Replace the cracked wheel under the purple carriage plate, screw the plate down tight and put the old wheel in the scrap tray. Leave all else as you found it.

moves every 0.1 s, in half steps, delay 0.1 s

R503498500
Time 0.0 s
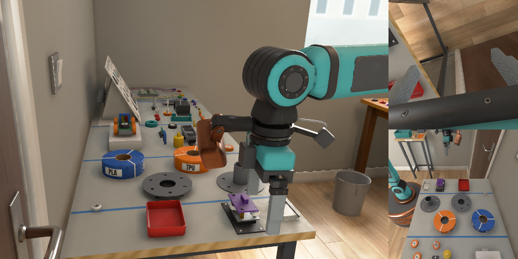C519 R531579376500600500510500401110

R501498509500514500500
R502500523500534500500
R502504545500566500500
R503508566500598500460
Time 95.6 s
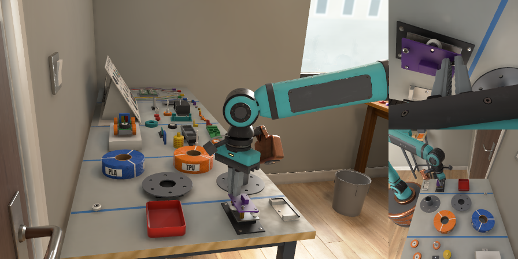C519 R530611446500600500432500574007

R502496499498350501500
R502496499501352502500
R503496498501352502500
R503496498501352502500
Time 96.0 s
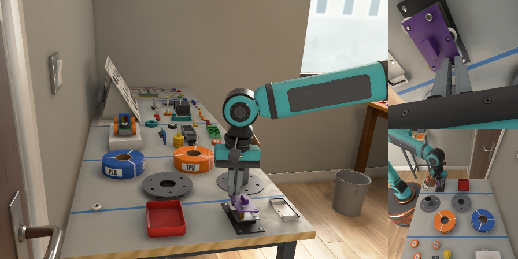C519 R530610446501600499401500488007

R503496498498350501500
R503496498498350501500
R503496498498350501500
R503496498500352500500
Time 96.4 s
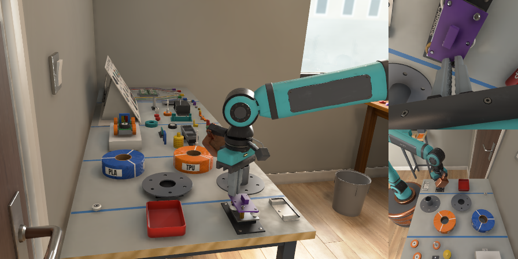C519 R530610446500600500443500418007

R503496498500352500500
R503496498500352500500
R503496498500350500500
R503496498500350500500
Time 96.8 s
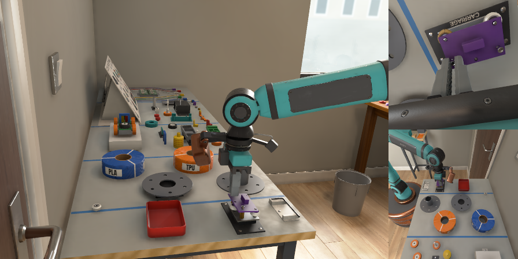C519 R530610446500600500512500401007

R503496498500350500500
R504496499499352498500
R503496500499352498500
R503496500499352498500
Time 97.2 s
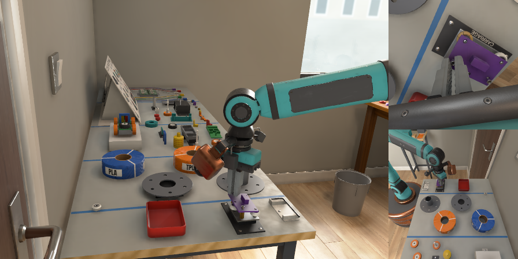C519 R530610446500600500582501443007

R503496500500350500500
R502496499500350500500
R502496499500350500500
R502496499500352500500
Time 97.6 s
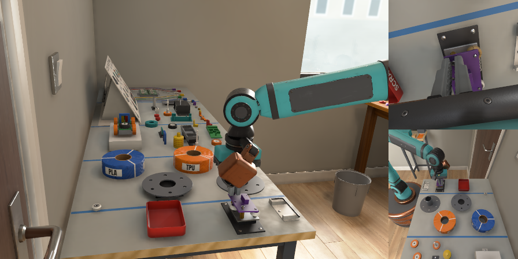C519 R530610446500600500595501533007

R502496499500360500500
R502496499500398500500
R502496499500450500510
R502496499500520500507
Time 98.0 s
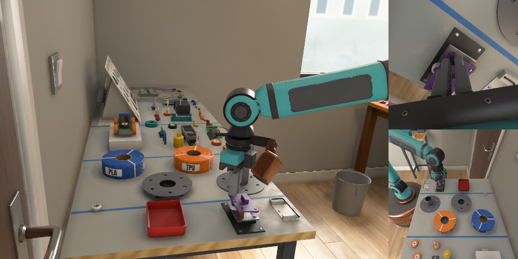C519 R530610446500600499545501589007

R502496499500578500500
R502498499500616500500
R503498500500632500500
R503500500500636500500
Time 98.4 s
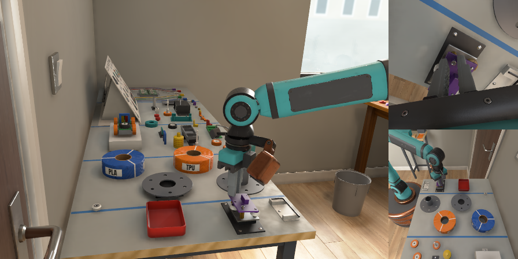C519 R530610446500600499567501575014

R503498500500636500500
R502498499500638500500
R502498499500638500500
R502498499500638500500
